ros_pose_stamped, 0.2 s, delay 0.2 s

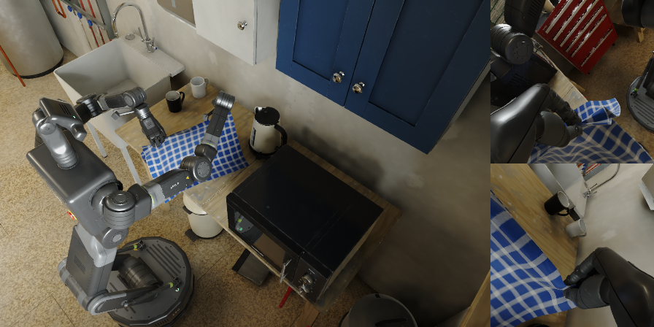R 670 -20 1075, 33 -7 -94, 22 98 1, 0, tips 14 39 125, 22 49 125, 4 50 126, -13 47 121, -27 49 109. L 333 68 1075, 8 2 -100, 22 97 4, 0, tips 15 -36 125, 21 -50 125, 6 -49 126, -13 -47 121, -28 -49 109. Camera -132 -910 2261, 44 42 -80, 68 -73 0
right_pose: {position: {x: 0.6699, y: -0.0200, z: 1.0752}, orientation: {x: 0.110, y: 0.979, z: -0.015, w: 0.172}}
right_gripper: {position: 0.0000}
right_thumb: {thumb_x: 0.0141, thumb_y: 0.0387, thumb_z: 0.1250}
right_index: {index_x: 0.0223, index_y: 0.0493, index_z: 0.1253}
right_middle: {middle_x: 0.0039, middle_y: 0.0496, middle_z: 0.1259}
right_ring: {ring_x: -0.0125, ring_y: 0.0468, ring_z: 0.1211}
right_little: {little_x: -0.0273, little_y: 0.0491, little_z: 0.1091}
left_pose: {position: {x: 0.3332, y: 0.0680, z: 1.0752}, orientation: {x: 0.113, y: 0.993, z: 0.016, w: 0.039}}
left_gripper: {position: 0.0000}
left_thumb: {thumb_x: 0.0152, thumb_y: -0.0356, thumb_z: 0.1254}
left_index: {index_x: 0.0215, index_y: -0.0495, index_z: 0.1254}
left_middle: {middle_x: 0.0059, middle_y: -0.0493, middle_z: 0.1262}
left_ring: {ring_x: -0.0126, ring_y: -0.0469, ring_z: 0.1213}
left_little: {little_x: -0.0279, little_y: -0.0493, little_z: 0.1092}

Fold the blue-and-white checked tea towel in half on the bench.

right_pose: {position: {x: 0.6694, y: -0.0219, z: 1.1311}, orientation: {x: 0.132, y: 0.976, z: -0.006, w: 0.173}}
right_thumb: {thumb_x: 0.0173, thumb_y: 0.0595, thumb_z: 0.1169}
right_index: {index_x: 0.0198, index_y: 0.0374, index_z: 0.1204}
right_middle: {middle_x: 0.0046, middle_y: 0.0437, middle_z: 0.1229}
right_ring: {ring_x: -0.0125, ring_y: 0.0467, ring_z: 0.1211}
right_little: {little_x: -0.0280, little_y: 0.0493, little_z: 0.1090}
left_pose: {position: {x: 0.3327, y: 0.0726, z: 1.1308}, orientation: {x: 0.143, y: 0.981, z: 0.063, w: 0.117}}
left_thumb: {thumb_x: 0.0196, thumb_y: -0.0768, thumb_z: 0.1040}
left_index: {index_x: 0.0183, index_y: -0.0276, index_z: 0.1144}
left_middle: {middle_x: 0.0049, middle_y: -0.0369, middle_z: 0.1193}
left_ring: {ring_x: -0.0126, ring_y: -0.0474, ring_z: 0.1211}
